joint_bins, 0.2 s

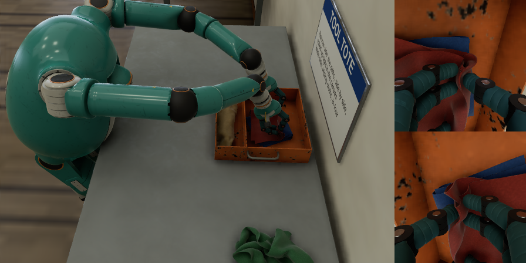R joints 108 35 -96 62 83 -52 -122, 708 -65 51, 46 8 -88, -89 3 -46, 3, tips 0 -10 143, 12 11 145, -12 10 146. L joints 99 30 -74 58 -113 63 56, 710 35 53, 47 -9 -88, 88 5 46, 4, tips 0 11 143, 12 -10 145, -12 -10 145. Torso joints 440. Base. Camera 450 -1044 1022, -2 70 -71, 100 3 0

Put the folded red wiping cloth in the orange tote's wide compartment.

128 128 129 126 129 127 126 69 128 125 128 128 131 128 128 131 128 129 127 128 126 129 128 126 71 128 132 129 128 124 128 128 125 128 128 128 128 128
